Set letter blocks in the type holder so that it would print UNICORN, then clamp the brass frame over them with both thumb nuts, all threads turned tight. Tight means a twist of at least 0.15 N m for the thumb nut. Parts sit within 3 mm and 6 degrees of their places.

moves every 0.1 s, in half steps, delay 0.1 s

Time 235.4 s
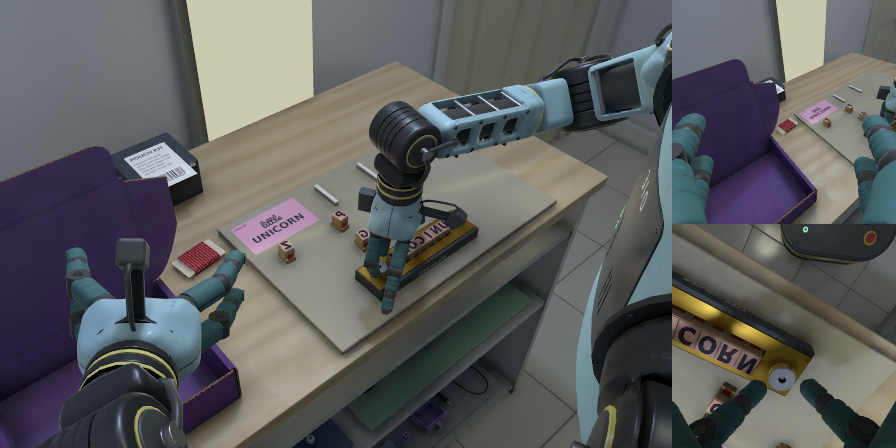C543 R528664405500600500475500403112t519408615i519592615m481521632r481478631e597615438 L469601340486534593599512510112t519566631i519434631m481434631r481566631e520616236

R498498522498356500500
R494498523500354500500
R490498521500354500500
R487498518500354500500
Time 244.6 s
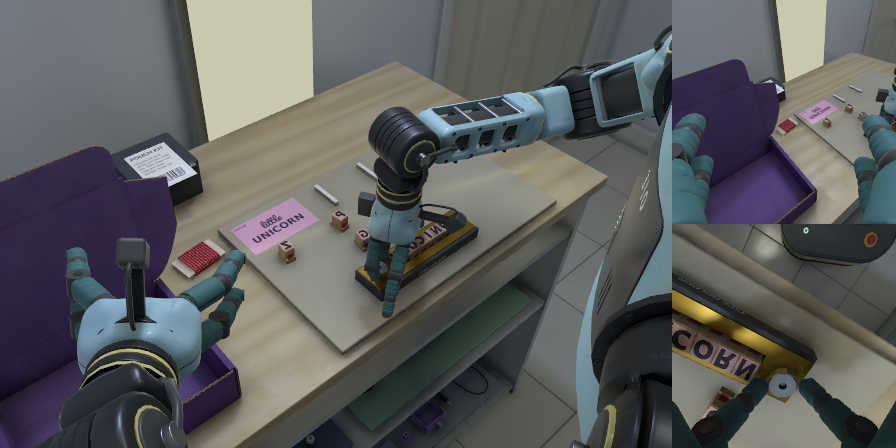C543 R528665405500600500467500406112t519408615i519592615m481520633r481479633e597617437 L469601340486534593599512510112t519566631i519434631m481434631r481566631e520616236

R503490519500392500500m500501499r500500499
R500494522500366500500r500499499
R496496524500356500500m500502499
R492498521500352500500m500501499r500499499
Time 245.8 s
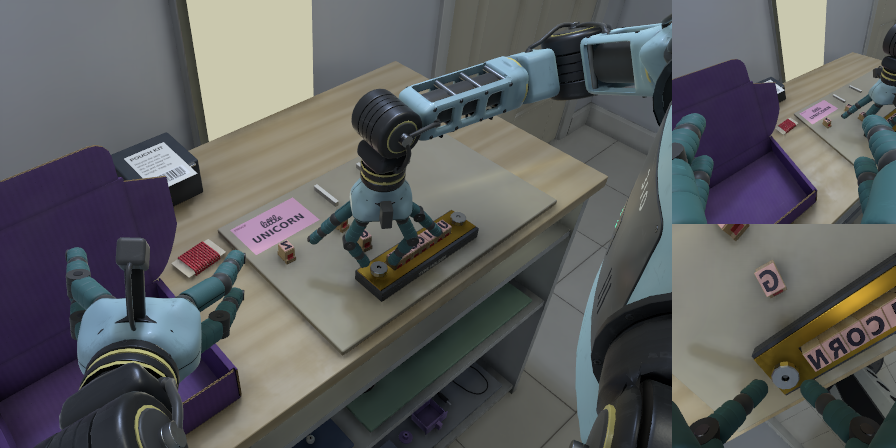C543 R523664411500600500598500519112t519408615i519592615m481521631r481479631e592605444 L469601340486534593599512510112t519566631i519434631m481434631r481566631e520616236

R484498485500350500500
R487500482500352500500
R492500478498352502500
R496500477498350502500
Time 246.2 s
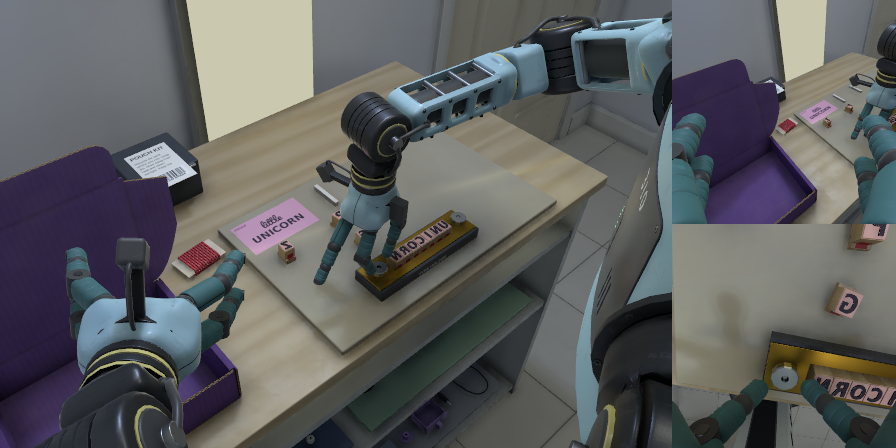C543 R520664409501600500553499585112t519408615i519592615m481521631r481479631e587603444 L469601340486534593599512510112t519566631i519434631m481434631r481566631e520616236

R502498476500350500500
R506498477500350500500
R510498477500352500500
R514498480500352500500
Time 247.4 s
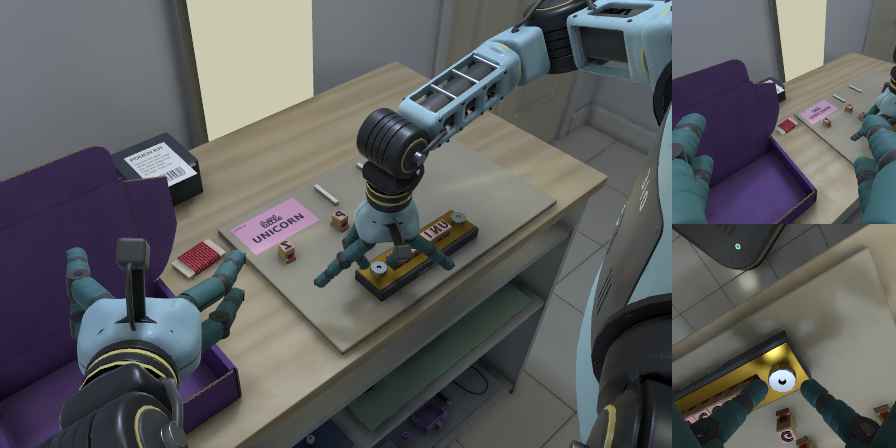C543 R525665402500600500403500477112t519408615i519592615m481521631r481479631e585596447 L469601340486534593599512510112t519566631i519434631m481434631r481566631e520617236

hold
hold
hold
Rm500496500r500505500
Rm500497501r500503501
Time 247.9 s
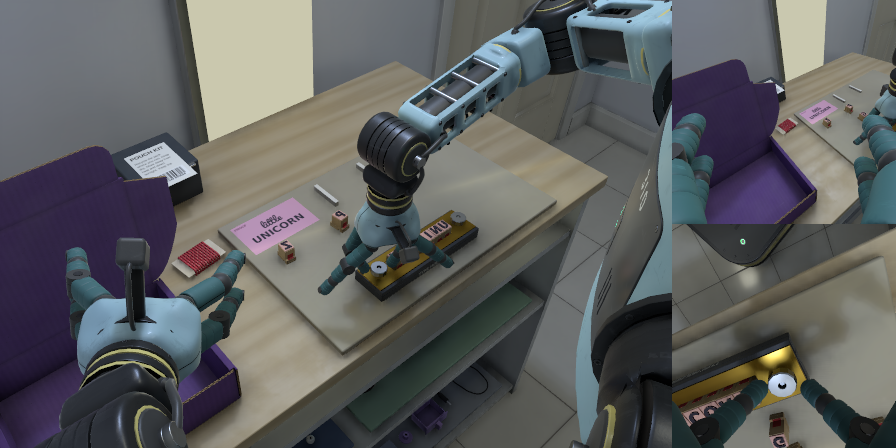C543 R525666402500600500404500472112t519408615i519592615m481521631r481479631e585596447 L469601340486534593599512510112t519566631i519434631m481434631r481566631e520616236

Rm500497501r500503501
Rm500497501r500503501
Rm500496501
Rm500496500r500503501
Rm500495499r500504500
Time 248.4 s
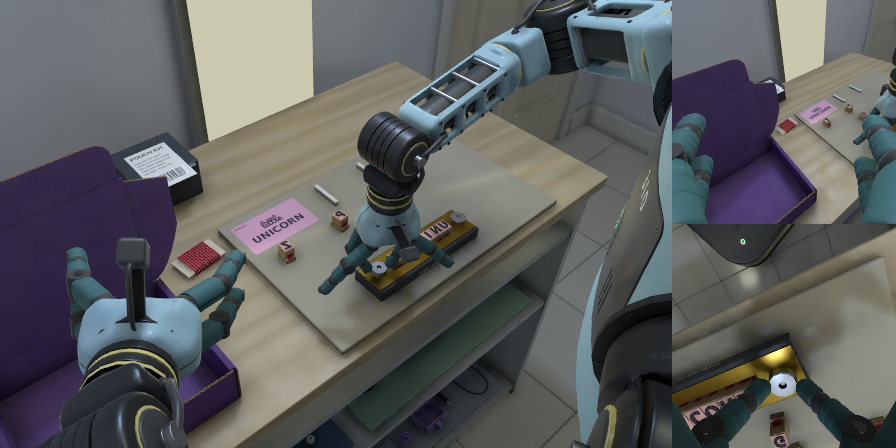C543 R525666402500600500404500472112t519408615i519592615m481517633r481482633e585596447 L469601340486534593599512510112t519566631i519434631m481434631r481566631e520616236

Rm500494499
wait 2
R494502499500548500500m500496499
R486502500500598500500r500505499
R479504502500640500500
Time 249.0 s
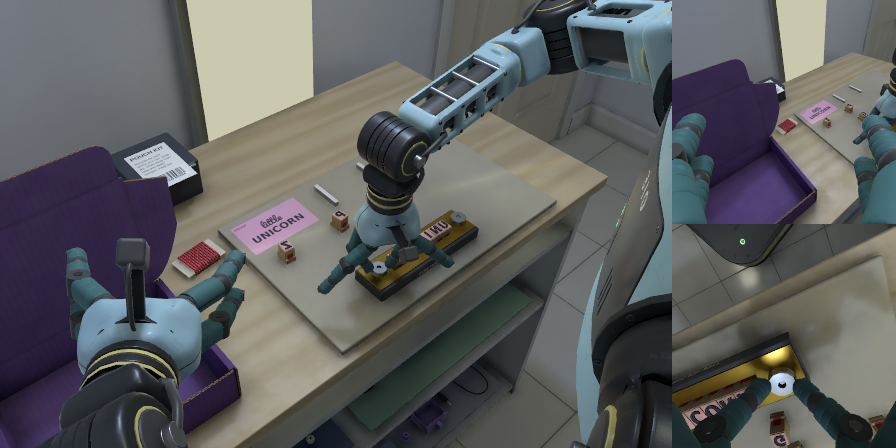C543 R525666402500600500403500476112t519408615i519592615m481515633r481482634e585596447 L469601340486534593599512510112t519566631i519434631m481434631r481566631e520616236

R479504506500656500500
R480502513500662500500
R483502517500662502500
R488502520500664502500
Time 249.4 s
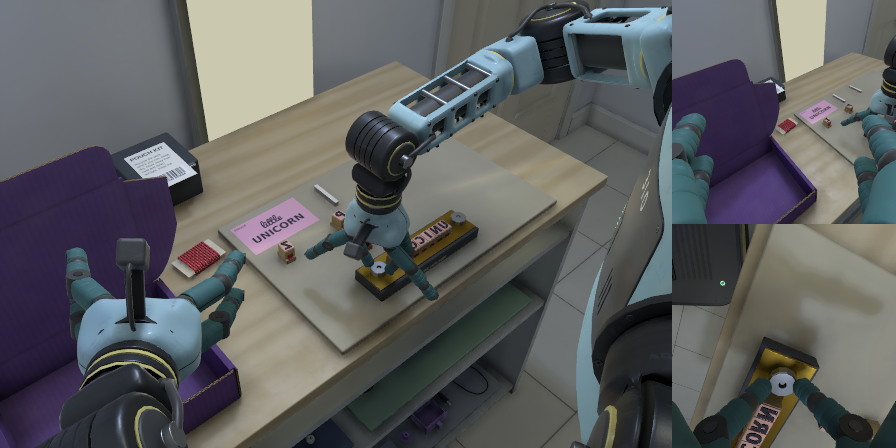C543 R521666403501600500414500552112t519408615i519592615m481515633r481482634e583599445 L469601340486534593599512510112t519566631i519434631m481434631r481566631e520616236

R492504523500664502500
R498504524500664500500
R504504525500664500500
R510502524500664500500
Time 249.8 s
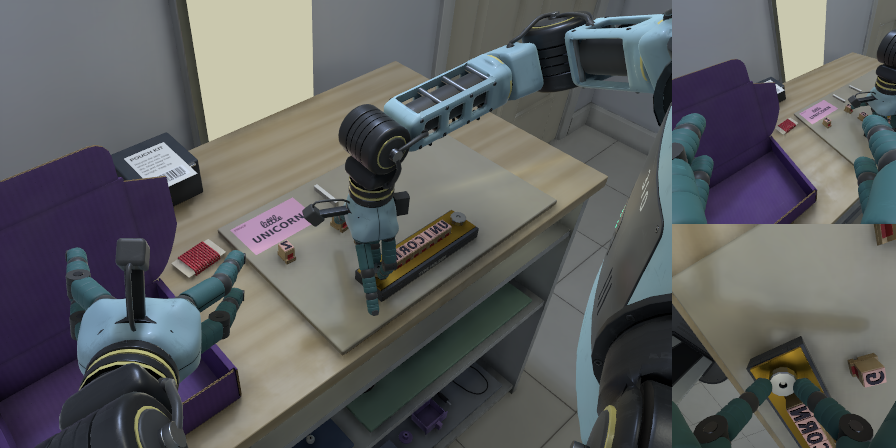C543 R519666406500600500487500599112t519408615i519592615m481515633r481482634e585602444 L469601340486534593599512510112t519566631i519434631m481434631r481566631e520616236

R514502523502662500500
R519504520502662500500
R522504516502664500500
R525502510502664500500
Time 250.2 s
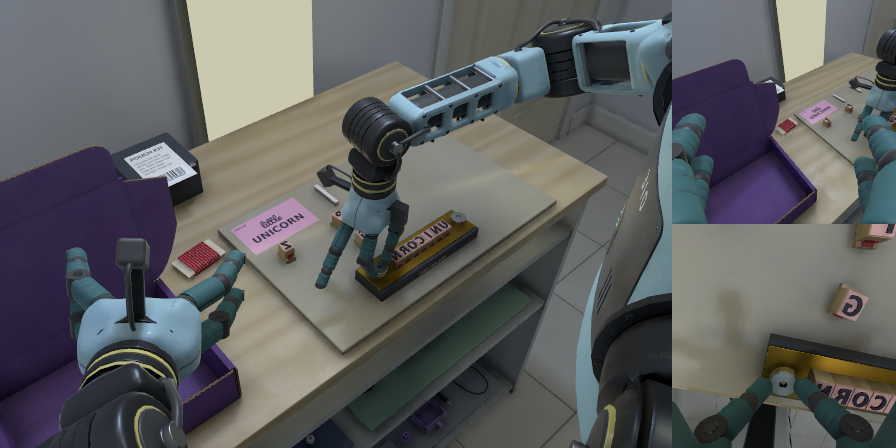C543 R521666410500600500568500573112t519408615i519592615m481515633r481483634e589604444 L469601340486534593599512510112t519566631i519434631m481434631r481566631e520617236

R528502505500664500500
R529504499500664500500
R528504493500664500500
R524504488500664498500
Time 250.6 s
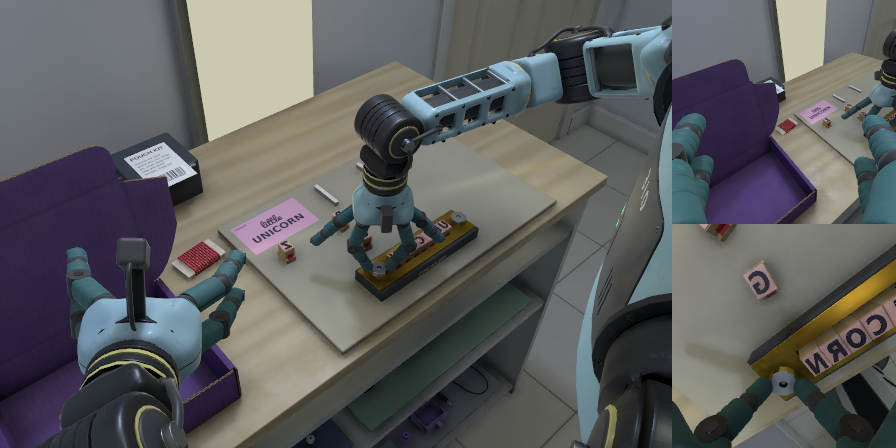C543 R524666411500600499600500493112t519408615i519592615m481515633r481483634e594607443 L469601340486534593599512510112t519566631i519434631m481434631r481566631e520617236

R521502483500662498500
R516504478500662498500
R512504476500662498500
R506504475500664498500
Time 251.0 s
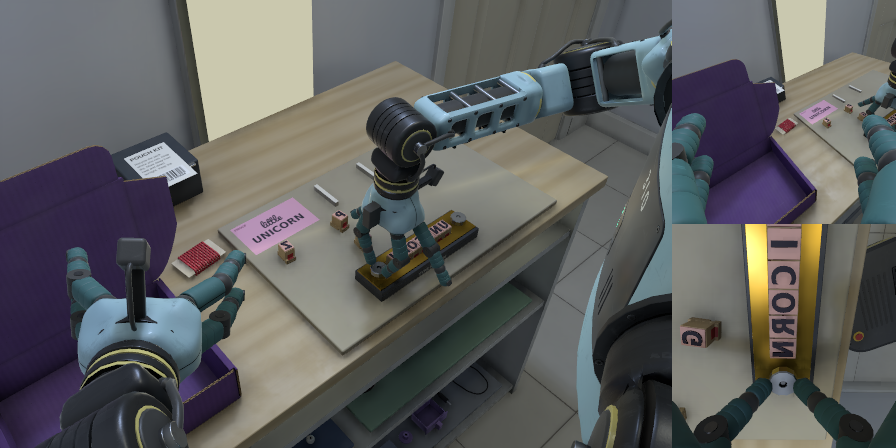C543 R528666409500600500557500418112t519408615i519592615m481515633r481482634e597611441 L469601340486534593599512510112t519566631i519434631m481434631r481566631e520616236

R502504474500656500500
R501504480500614500500
R500502488500566500500
hold
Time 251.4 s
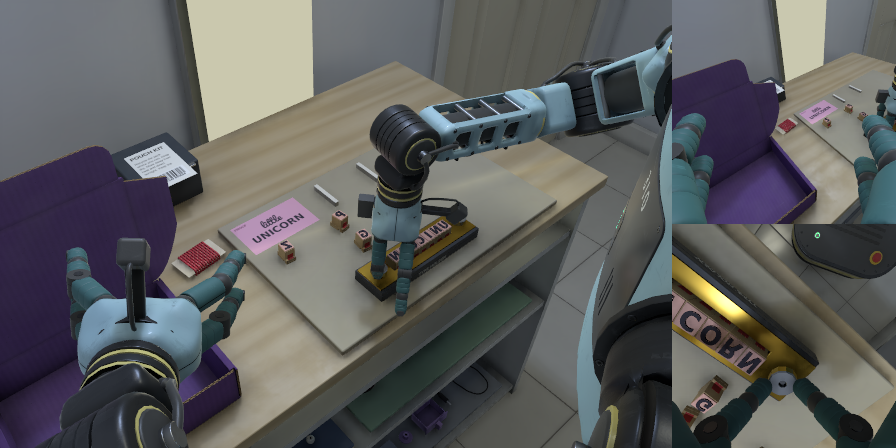C543 R528666405499600500473500404112t519408615i519592615m481515633r481482634e598618436 L469601340486534593599512510112t519566631i519434631m481434631r481566631e519616236

hold
hold
hold
Rm500504500r500497500
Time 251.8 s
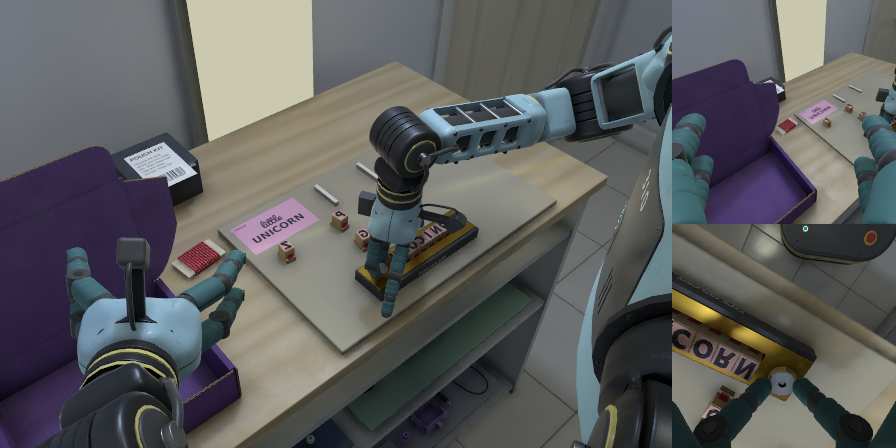C543 R528666405499600500467500406112t519408615i519592615m481515633r481482634e598618436 L469601340486534593599512510112t519566631i519434631m481434631r481566631e519616236

Rm500503499r500496500
Rm500503499r500495500
Rm500504500
Rm500503501r500499500
Rm500501501r500502500
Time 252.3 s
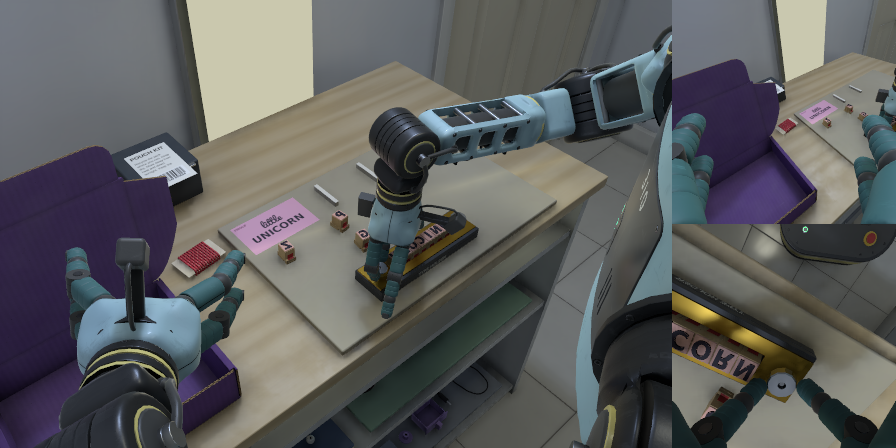C543 R528666405500600500467500406112t519408615i519592615m481519632r481478634e598618436 L469601340486534593599512510112t519566631i519434631m481434631r481566631e520617236

Rr500504501
Rr500504500
R502500500r500504500
Rr500505499
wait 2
R502492498
R502486500500492500500r500502499
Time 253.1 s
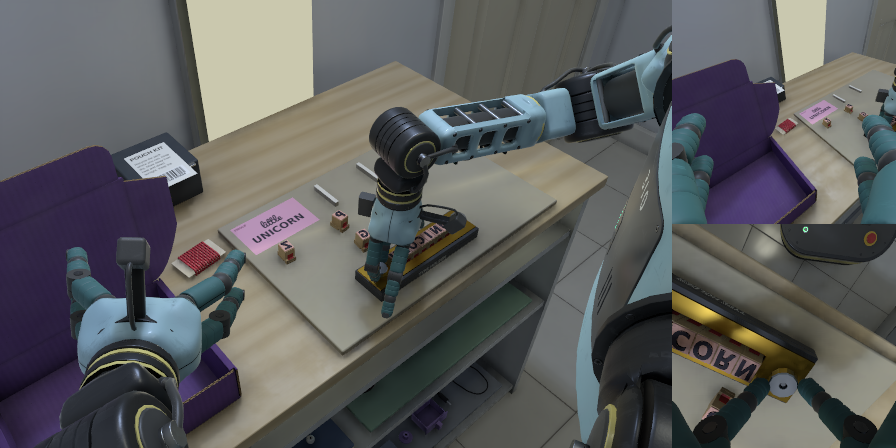C543 R528666405500600500466500406112t519408615i519592615m481519633r481480634e598618436 L469601340486534593599512510112t519566631i519434631m481434631r481566631e520616236

R503482507500454500500
R504486515500410500500r500500499
R501490520500376500500m500501499r500498499
R498496522500360500500m500502499r500497499
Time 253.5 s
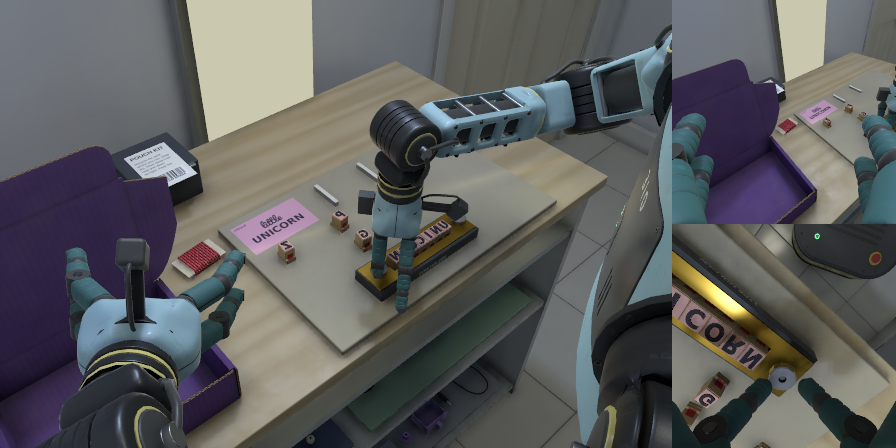C543 R528664406500600500494500400112t519408615i519592615m481519633r481482633e598616438 L469601340486534593599512510112t519566631i519434631m481434631r481566631e520616236

R494498521500354500500m500503499r500497499
R490498521500352500500m500501499
R487498518500352500500r500499499
R483498515500352500500
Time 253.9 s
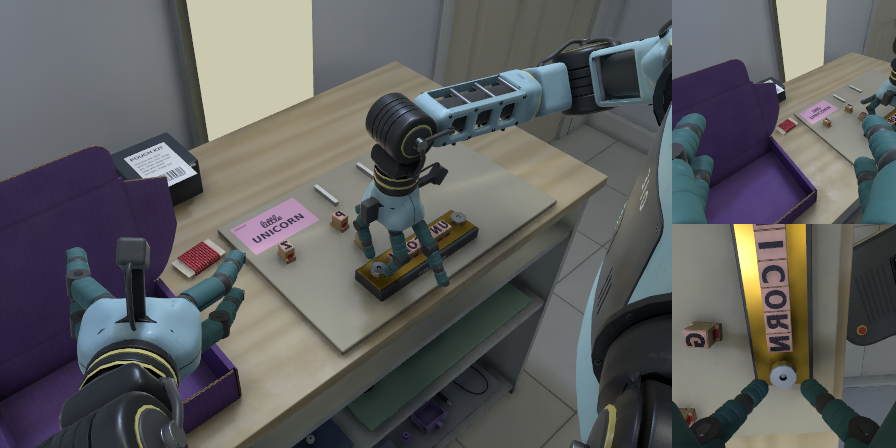C543 R527664409500600500567500426112t519408615i519592615m481521632r481479632e596610442 L469601340486534593599512510112t519566631i519434631m481434631r481566631e520617236

R480500511500352500500
R479498504500350500500
R478498498500350500500
R479498494500350502500
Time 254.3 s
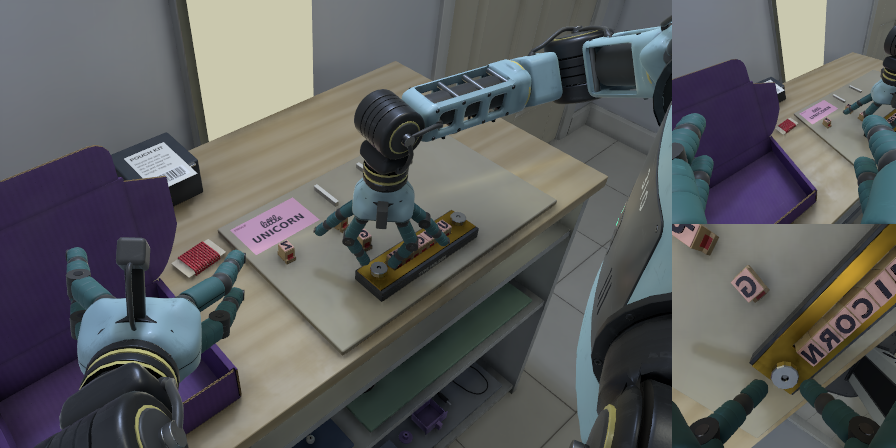C543 R524664411501600500600499498112t519408615i519592615m481521631r481479631e593607444 L469601340486534593599512510112t519566631i519434631m481434631r481566631e520616236

R479500490500352502500
R482500487498352502500
R487500483500352500500
R489498480500350500500
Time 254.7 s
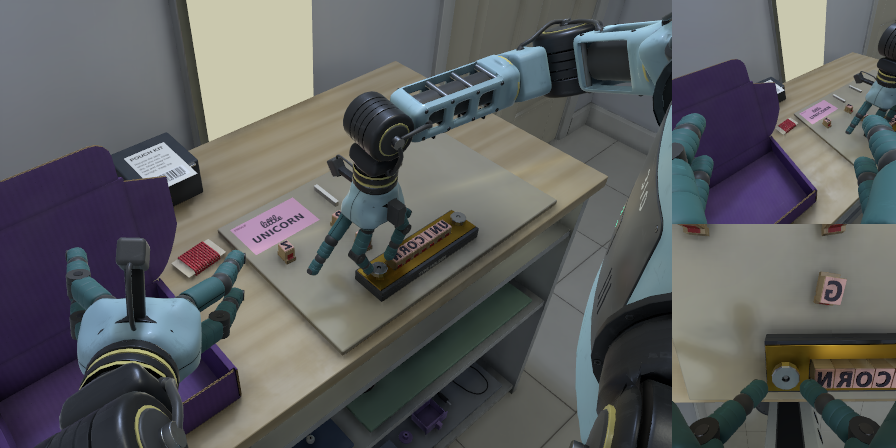C543 R520664410500600500569500572112t519408615i519592615m481521631r481479631e589604444 L469601340486534593599512510112t519566631i519434631m481434631r481566631e520616236

R494498479500350500500
R498498477498352500500
R504498478498352500500
R508500477498352500500
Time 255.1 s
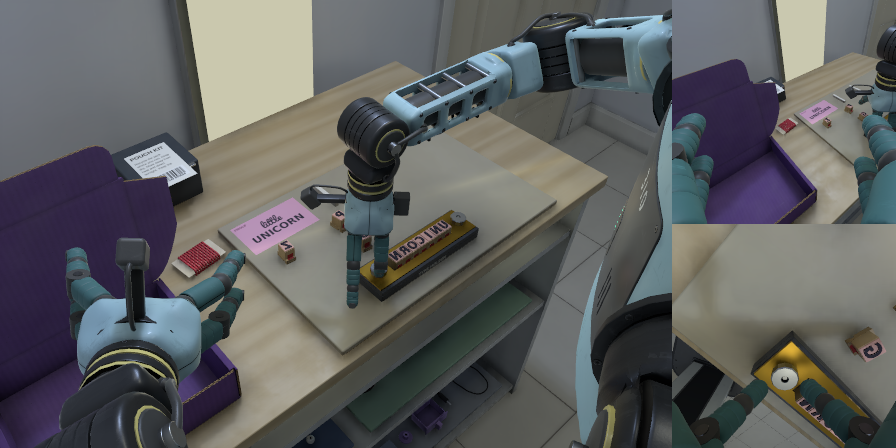C543 R519664406501600500495500600112t519408615i519592615m481521631r481479631e585602444 L469601340486534593599512510112t519566631i519434631m481434631r481566631e520616236

R512498480498350500500
R516498480500350502500
R521498485500352500500
R524500490500352500500
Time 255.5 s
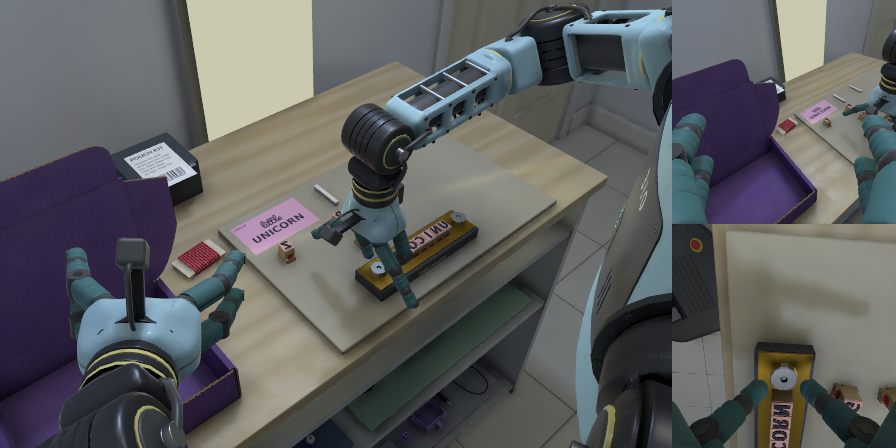C543 R521664403500600500423500564112t519408615i519592615m481521631r481479631e583599445 L469601340486534593599512510112t519566631i519434631m481434631r481566631e520616236

R525504494498352500500
R525506498498358500500
R518512499498396500500
R512514500
